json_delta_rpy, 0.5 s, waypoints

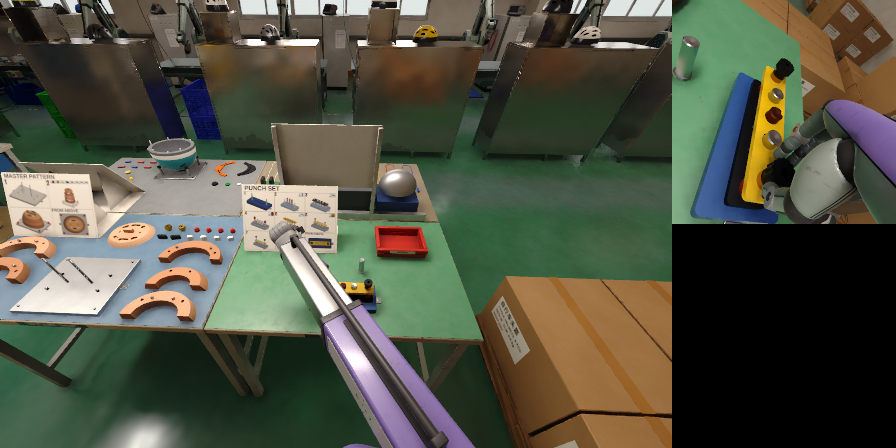R 609 350 115, 0 0 -100, -21 -98 0, 25, tips 15 28 122, 21 67 123, 4 68 123, -12 68 120, -27 69 107. Base. Camera 39 188 894, 74 13 -66, 17 -98 0

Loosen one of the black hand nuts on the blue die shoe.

{"arm": {"position": {"x": -0.1, "y": 0.0, "z": 0.2}, "rotation": {"roll": 0.1, "pitch": 0.0, "yaw": 0.0}, "grip": 0.07, "thumb": {"thumb_x": 2.0, "thumb_y": 22.6, "thumb_z": -8.8}, "index": {"index_x": -0.9, "index_y": -13.2, "index_z": -2.9}, "middle": {"middle_x": -0.1, "middle_y": -6.1, "middle_z": -2.6}, "ring": {"ring_x": 0.0, "ring_y": -6.1, "ring_z": 0.0}, "little": {"little_x": 0.0, "little_y": -5.6, "little_z": 0.0}}, "base": {"forward": -0.1, "left": -0.1, "turn_left": 0.0}}
